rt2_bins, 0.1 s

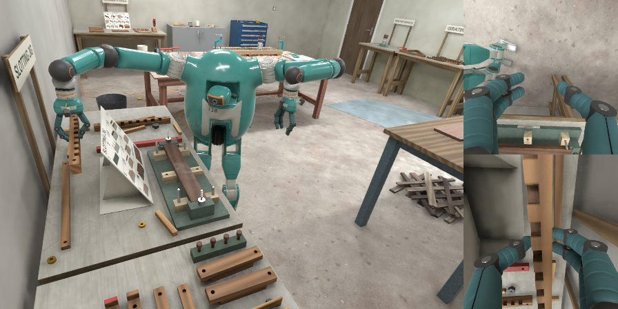R 497 -566 216, 2 -3 -100, 36 -93 3, 22, tips 0 -19 145, 12 21 146, -12 20 146. L 369 259 214, 0 0 -100, 94 34 0, 46, tips 0 32 146, 12 -31 146, -12 -31 147. Base. Camera 1461 -106 721, -85 11 -51, 9 99 8

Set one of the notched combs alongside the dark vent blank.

0 127 134 145 128 129 125 239 128 128 128 128 128 128 128 128 128 128 128 128 128 128 128 161 128 128 128 128 128 128 128 128 128 128 128 128
